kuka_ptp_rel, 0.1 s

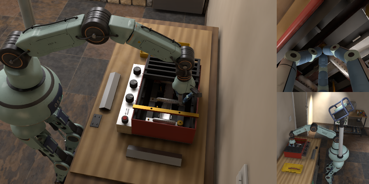R joints -5 55 57 -1 57 168, 674 55 930, 9 0 -100, -95 -30 -8, 5, tips 0 -11 146, 11 2 145, -8 5 145. Torso joints 307. Base. Camera 633 -759 1954, -12 62 -77, 98 19 0

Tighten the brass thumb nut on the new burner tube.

PTP_REL {A1 0.56, A2 -0.83, A3 1.67, A4 1.78, A5 -1.85, A6 -10.02}
GRIP(11.8)
SET_index({index_x -0.8, index_y 2.6, index_z 1.3})
SET_middle({middle_x -1.3, middle_y 0.7, middle_z 0.6})
